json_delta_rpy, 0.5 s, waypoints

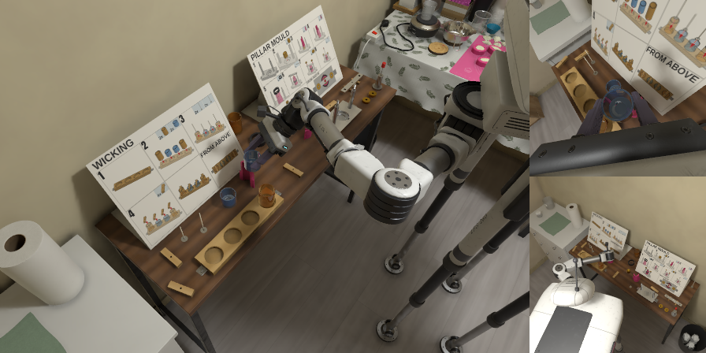R 766 135 154, 56 44 -70, 61 -79 -1, 49. Base. Camera 528 782 961, 18 -58 -79, -96 -30 0

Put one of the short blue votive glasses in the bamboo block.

{"arm": {"position": {"x": 0.1, "y": 168.8, "z": -7.4}, "rotation": {"roll": 0.1, "pitch": -0.2, "yaw": -8.4}, "grip": 0.36}, "base": {"forward": 0.0, "left": -0.1, "turn_left": 0.0}}
